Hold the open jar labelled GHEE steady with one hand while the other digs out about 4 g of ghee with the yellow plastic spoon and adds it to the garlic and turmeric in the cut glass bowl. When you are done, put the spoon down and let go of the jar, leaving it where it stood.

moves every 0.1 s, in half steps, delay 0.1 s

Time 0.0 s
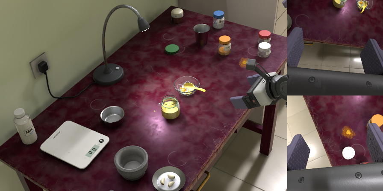C542 R613722628432556453441497581094e721679673 L558719490436555554561494579094e615758424

hold
B500503501
B500512502
B500524504
B500535506
B500545507
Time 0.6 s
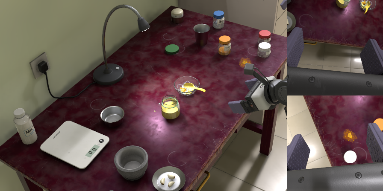C542 R609722622433557452440497580094e717679670 L554719484436555553560494579094e613758419

B501553508
B501559509
B501563511
B502565511
B503563510
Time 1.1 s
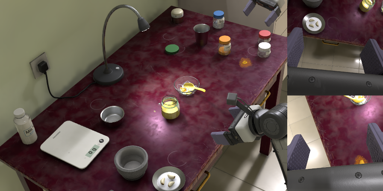C542 R586722593435556450438497578094e695679646 L537719453434555551558494582094e599758393

B503560510
B503555509
B503548508
B503539507
B502529505
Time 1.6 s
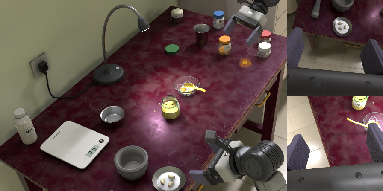C542 R565722565436556447435497576094e670679621 L520719423432555548555494583094e584758364

B501517503
B501506501
hold
hold
hold
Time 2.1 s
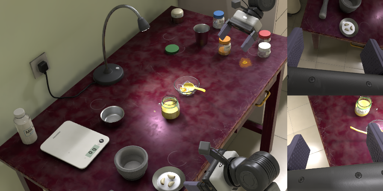C542 R561722560437557447434497575094e664679614 L517719417432555548554494584094e580758356

hold
hold
hold
R500500500500500500460 L501502503
R498504499503498499460 L498504510500504500500
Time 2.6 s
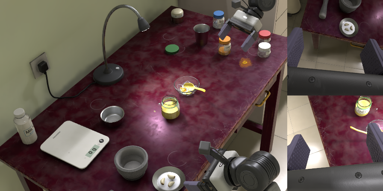C542 R561722559437556447434497575094e664679614 L517719417432555548554494584094e580758356

R496508499507496498460 L496508522500506500500
R492514497514492497500 L492516540502512501500
R491520497521488495460 L489524558503518503500
R488526493525486494460 L488530574503524503500
R485528494530484494465 L486532584504526501500
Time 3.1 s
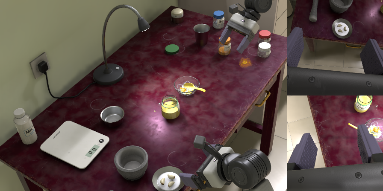C542 R559726559442565450429490570063e660677612 L515723428437554556563494577094e579758357

R485530494531484492500 L485534586504528501500
R485532494531484492500 L485536586503528503500
R485530494531484492500 L485536586503528503500
R485530494531484492500 L485534586504528501500
R485530494530484494500e454474464 L485534586504528501500
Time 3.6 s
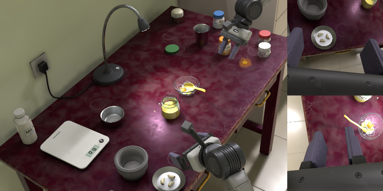C542 R555735557455581463418478553032e648671606 L512733451453551572581494558094e571756361

R485530494530484494500 L487536587503528503500
R484528496531484492500 L487536587505528504500
R486528497531482492500e455494466 L487534587506528502500
R484528496531482492500e457504473 L485534586504528501500
R485528494531484492500e455504471 L485534586503528503500
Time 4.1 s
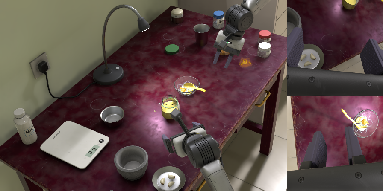C542 R551743556466592482409472531032e635666596 L508743475472548583594494535094e560759374

R485528494530484494500e458506470 L487536587503528503500
R484530496530484494500e458514474 L488536585504528501500
R484528496531484492500e460520477 L488534585504526501500
R484526496531484492500e458520474 L486534584503526503500
R482526496530482494500e461514468 L486536584503528503500
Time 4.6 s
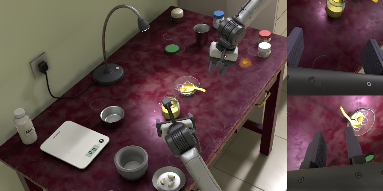C542 R546751555474596505404474508032e623669589 L504753499494545589599495509094e551766395

R482526496530482494500e461514466 L487534582503528503500
R484528496531484492500e461522468 L487536582504526501500
R484526496531484492500e461520466 L487536582504526501500
R482526496530484494500e463522467 L487536582503526503500
R482524496530484494500e466528470 L487534581503526503500
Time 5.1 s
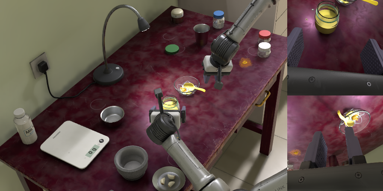C542 R541758554478593529403481485032e612674580 L501762522517542589598497482094e546768420

R484522496528486493500e472524473 L488530572501524503500
R489520496524488494500e477522476 L488526562501520503500
R491514497516490497500e483522487 L491520541501512503500
R494508498509494499500e491518497 L497514525502508501500
Re496510500 L498506510
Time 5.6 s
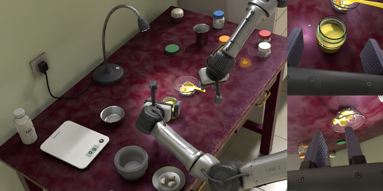C542 R538763553478586545405491471032e605681574 L498769538533540585593500464094e543762443

R500502500 L499502504
R500500500500500500500
hold
R500500500 L500500500
R499506502 L501504503
R498510506 L504510508
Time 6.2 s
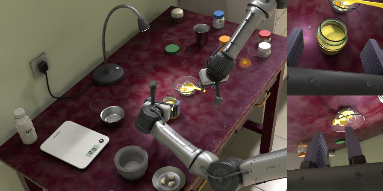C542 R538763553478586546405491471032e604682574 L498770539534540585593500463094e543761445

R495518509 L507520515503500499500
R493526512 L509526522
R494530515 L511530528504500500500
R494530517e497530509 L510532529505500498500
R492528516e499536515 L509530527
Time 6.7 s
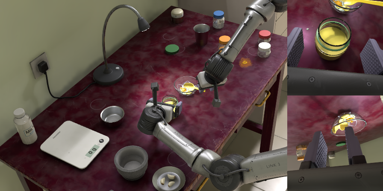C542 R536769555478586546405491471032e603687575 L500775544534538586593500463094e545763449

R493526512e500534513 L510526525503500499500
R493522512 L508522520504500500500
R496522511 L507518515
R496520511 L504512512
R495518509500500500475 L502508507500500500474
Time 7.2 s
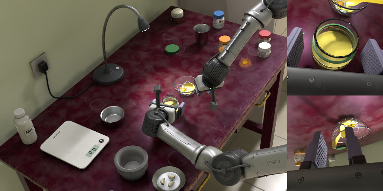C542 R535776559478586546405491471032e603694577 L503782550534535587593500463094e547764455

R495512507
R497508503 L500500500
hold
hold
hold
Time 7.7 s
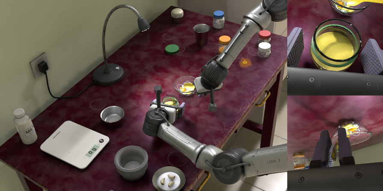C542 R534779561478586546405491471008e603697578 L503783551534535587593500463094e548764456

R500500500500500500497
hold
hold
R500500500500500500507
L500500500501500498497
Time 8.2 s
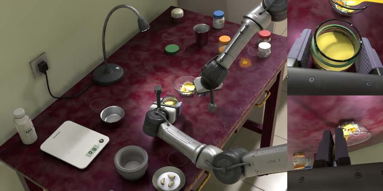C542 R534779561478586546405491471005e603697578 L503783551535535587593500463069e548764456

hold
hold
hold
hold
R502494501500500500508
R503486503498500499500
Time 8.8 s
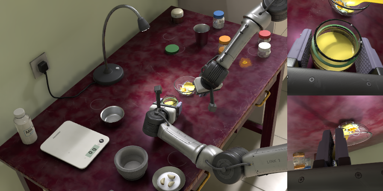C542 R534779561478586546405491471006e603697578 L503783551535534587593500463069e548764456

R499472502494502500500
R494458498489506500500
R487442495483510500500
R482432491477514500500e510476508
R477432487472518500500e508476503
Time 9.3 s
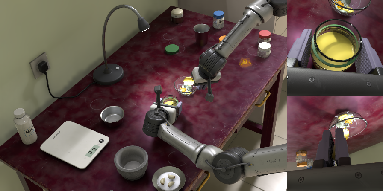C542 R532768560481590538403489477006e605693580 L503783551535534587593500463069e548764456

R473438486470518502500
R472448483470518502500
R474456484470518500500
R474460484470518500500
R473460486470518502500
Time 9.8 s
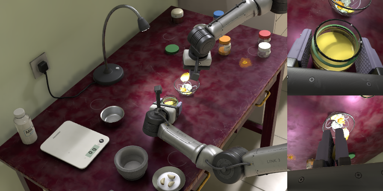C542 R525752556485598514401485499006e606690581 L503783551535534587593500463069e548763456

R474460488470518502500
R474462490470518502500
R476466491470518502500
R477470492470520502500
R477476494470520502500
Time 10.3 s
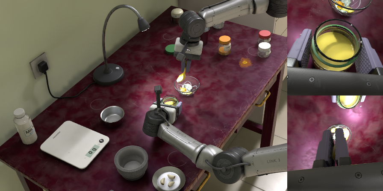C542 R518742553483598488403486521006e605693580 L503783551535534587593500463069e548763456

R479482494470518502500
R480486497470518502500
R480490497470518502500
R480494497468518501500e496516499
R482494498470518502500e499514502
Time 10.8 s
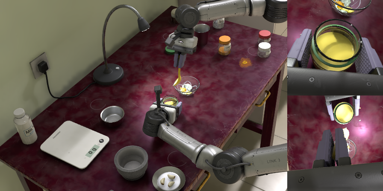C542 R512738552478590463409494540006e604699579 L503783551535534587593500463069e548763456

R483496500470518502500
R485500501470518500500
R487506500474516501500
R490514498478514501500
R494520500485510501500
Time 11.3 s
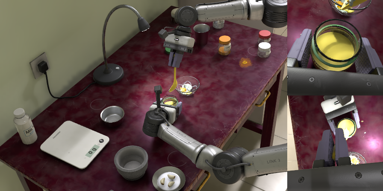C542 R508738552469577445417506555006e603705580 L503783551535534587593500463069e548764456

R497522501491506501500
R500518500496502500500
R501514498
hold
hold
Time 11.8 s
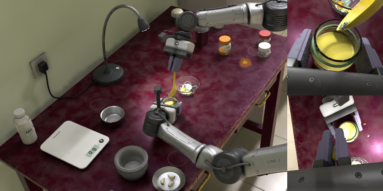C542 R507743552467574441419509558006e604710582 L503783551535534587593500463069e548764456

hold
hold
R498506499
R499512497
R498522495499500502500
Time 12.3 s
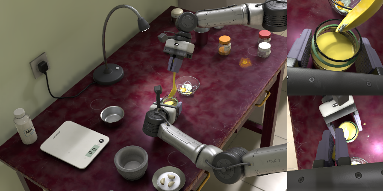C542 R507743552467574441419509558006e604710582 L503783551535534587593500463069e548764456

R498530495
R498536493499498502500
R496538492500498504500
R496538492
R498532493501502503500
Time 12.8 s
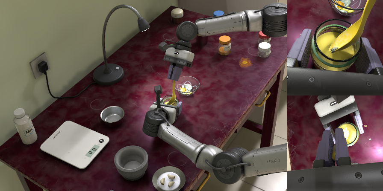C542 R506752550465573441418507557006e604715581 L503783551535534587593500463069e548764456

R501528492503502503500
R505524493504502506500
R505520493507502509500e511500517
R507518492508504512500
R510514491512504515500
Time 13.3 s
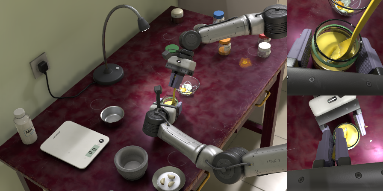C542 R507759548460573445419500559006e605718583 L503783551535534587593500463069e548764456

R510512489513504517500
R510510489514506520500
R510508489514506520500
R512504492513504517500
R510500495510502514500
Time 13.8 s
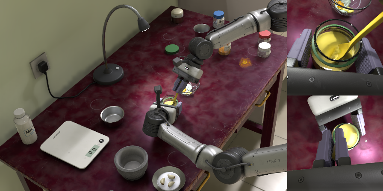C542 R509762545445571457424478561006e611716590 L503783551535534587593500463069e548764456

R508492496507502511500
R507484498504502506500e505474508
R506478500e506474507
R508478503502500501500e506476507 Le504502501
R508474501501500503500
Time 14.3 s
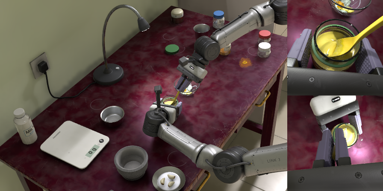C542 R512759544440569461426470561006e613710593 L503783551535534587593500463069e548763457

R511472500501500503500
R514472497504502506500
R517478494508504512500
R521482489512504515500e511462506
R520490486512502515500e516528519
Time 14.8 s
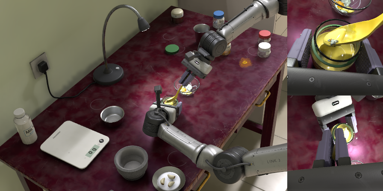C542 R515752543434567466430462561006e616701595 L503783551535534587593500463069e548764457

R515494488510502514500e517572523
R507498498507504511500e513566517
R502498501
hold
hold
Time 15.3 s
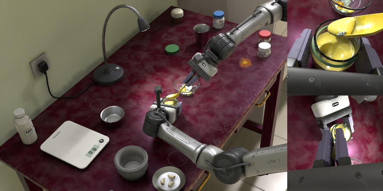C542 R518750542427563471435452559006e620711599 L503783551535534587593500463069e548764457

R500500500
hold
hold
hold
hold
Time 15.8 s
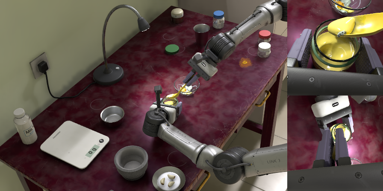C542 R518750542428563471435452559006e620711599 L503783551535534587593500463069e548764457

hold
hold
hold
hold
hold
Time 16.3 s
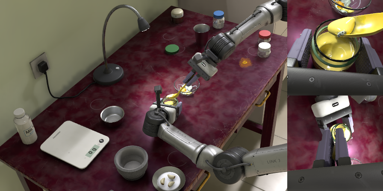C542 R518750542428563471435452559006e620711599 L503783551535534587593500463069e548764457

hold
hold
hold
hold
hold
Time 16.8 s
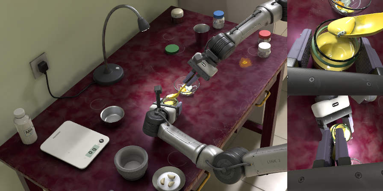C542 R518750542428563471435452559006e620711599 L503783551535534587593500463069e548764457

hold
hold
hold
hold
hold
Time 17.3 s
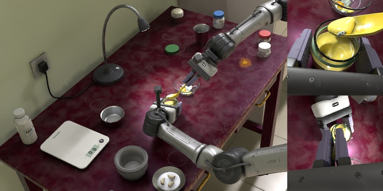C542 R518750542428563471435452559006e620711599 L503783551535534587593500463069e548764457

hold
hold
hold
hold
hold
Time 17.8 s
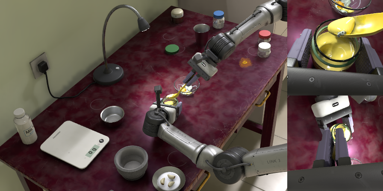C542 R518750542428563471435452559006e620711599 L503783551535534587593500463069e548764457

hold
R503496503498502499500e507512505
R505490508496504500500e510524508
R508484520489506500500e522528517
R512480532482508502500e528536521
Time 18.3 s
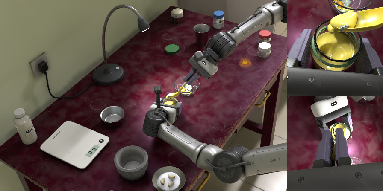C542 R519749543427562471436454562006e621713600 L503783551535534587593500463069e548763457

R518478543476512502500e545548529
R524482549471516502500e551554529
R526492550470516502500e552574521
R524500549470516502500e550592510
R524506549470518502500e549598501
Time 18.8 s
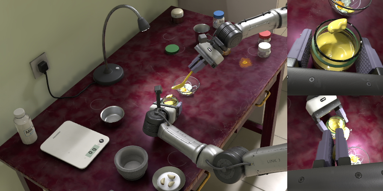C542 R525745555422553467446470579006e632727606 L503783551535534587593500463069e548764457

R525508548469518503500e548598492
R525512548469516503500e545594482
R522512549470516502500e541590475
R519512546470518502500e533584468
R518514545470518502500e526580463
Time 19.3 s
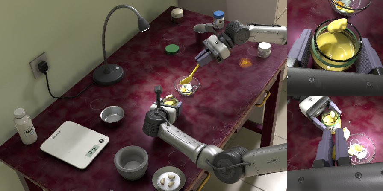C542 R532747569416541466460495592006e645753603 L503783551535534587593500463069e548763457

R516514544469518503500e521576454
R514514543469518503500e515572448
R515516542470516502500e509568441
R513518539470516502500e504564437
R512522536470518502500e498560429
